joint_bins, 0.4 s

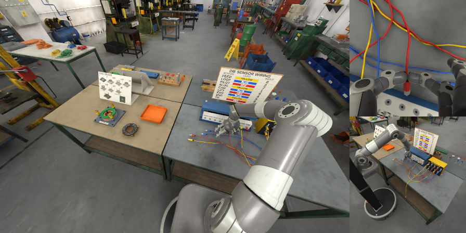R joints 28 55 32 92 -62 52 -89, 671 -91 72, 6 -12 -99, -23 96 -13, 0, tips 0 -14 157, 30 95 176, 0 9 159, -30 95 177. Torso joints 842. Base. Camera 16 179 890, 64 19 -74, 29 -96 0

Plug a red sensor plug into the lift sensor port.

116 145 118 89 130 151 143 0 128 128 128 128 128 128 128 128 128 128 128 128 128 128 128 128
